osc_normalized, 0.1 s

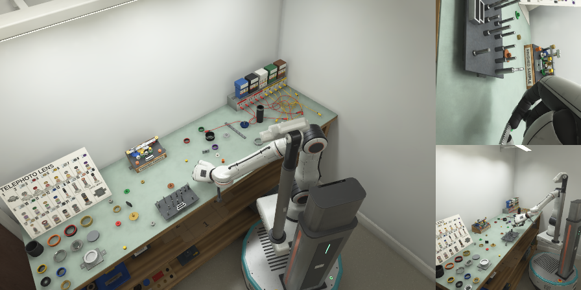R 297 424 867, 55 -30 -78, 47 88 0, 18, tips 24 39 154, 25 92 156, 9 64 90, -15 60 80, -31 59 73. Base. Camera -673 519 2110, 69 -12 -72, -23 -97 -7

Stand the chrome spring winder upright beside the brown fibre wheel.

[0.014, 0.031, -0.003, 0.037, 0.090, 0.023, 0.89, 0.000, 0.000, 0.000, 0.000, -0.009, 0.001, 0.000, 0.002, -0.010, 0.000, 0.000, 0.000, 0.000, 0.000, 0.000, 0.000, 0.000, 0.000]
